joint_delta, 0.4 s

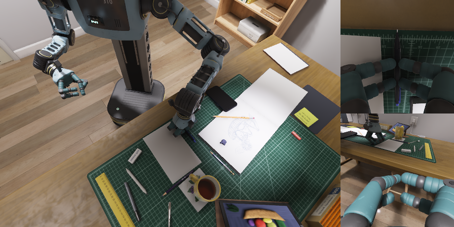R joints -17 20 -6 134 72 -56 33, 400 -49 85, 45 86 -23, 89 -43 13, 0, tips 1 0 132, 19 13 106, -19 12 106, -19 -12 106. L joints 29 63 -28 100 67 -97 -21, 449 386 -5, 0 0 -100, -73 68 1, 3, tips 19 9 109, 19 -10 108, -19 -9 108, -19 10 108. Torso joints 560. Camera 763 363 675, -49 -5 -87, -15 99 3

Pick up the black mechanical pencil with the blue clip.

Rt500499500i500500500m500500501r500500501 L502502502503503495501497t500498499i500503498m500503498r500497498
